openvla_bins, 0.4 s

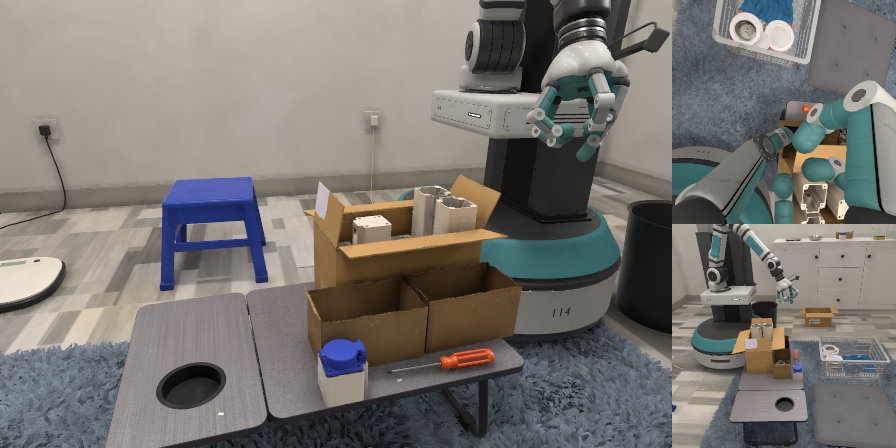R 346 -101 613, -2 100 -8, -87 2 49, 19, tips 0 2 146, 24 -8 112, 14 20 110, -15 21 110, -24 -7 110. Camera 648, 0 -93 -36

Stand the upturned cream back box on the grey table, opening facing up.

128 128 128 128 128 128 38 128 120 131 129 127 125 126 126 129 127 128 127 133 129 130
